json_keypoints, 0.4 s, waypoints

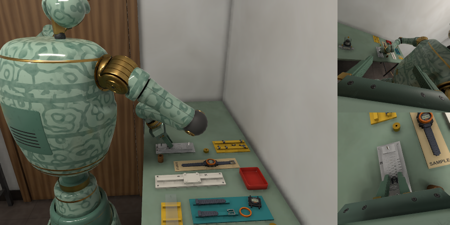R 332 -292 833, 26 -46 -85, -87 -49 0, 22. L 349 212 1220, -12 -95 -30, -92 -1 39, 110. Base. Camera -622 -736 1499, 82 38 -43, 43 -90 0
{"right": {"points": [301.3, -237.2, 935.8, 350.5, -281.4, 833.5, 313.4, -302.2, 833.4]}, "left": {"points": [363.7, 325.3, 1256.7, 289.3, 211.4, 1245.4, 409.2, 212.2, 1195.2]}, "base": [0.0, 0.0, 0.000]}

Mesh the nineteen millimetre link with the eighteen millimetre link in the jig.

{"right": {"points": [309.1, -245.0, 955.3, 355.6, -290.2, 852.1, 317.9, -309.4, 852.2]}, "left": {"points": [364.2, 325.1, 1256.6, 289.8, 211.3, 1245.4, 409.7, 212.1, 1195.1]}}
